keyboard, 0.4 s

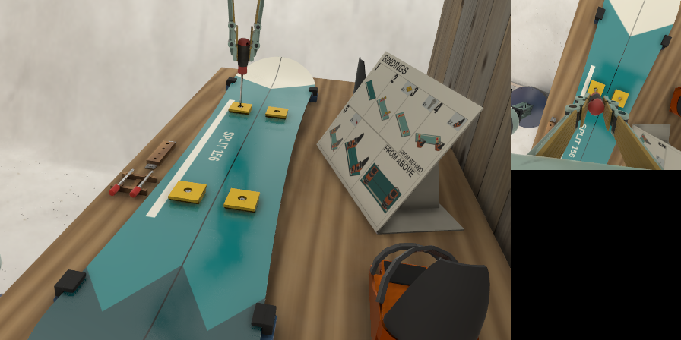R -13 304 1318, 1 100 2, 100 -1 5, 32. Base. Camera 483, 3 46 89, 100 -7 0

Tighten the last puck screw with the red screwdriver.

> a4 w2 e35 x8
